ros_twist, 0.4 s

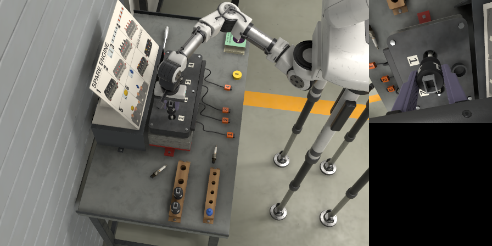R 721 165 244, 0 0 -100, 100 -1 0, 35. Base. Camera 530 1017 1681, 8 -48 -87, -99 -16 0

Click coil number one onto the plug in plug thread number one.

twist: {linear: {x: -0.002, y: 0.003, z: -0.097}, angular: {x: 0.00, y: 0.00, z: 0.00}}
gripper: {position: 0.000}
cmd_vel: {linear: {x: 0.000, y: 0.000}, angular: {z: 0.000}}
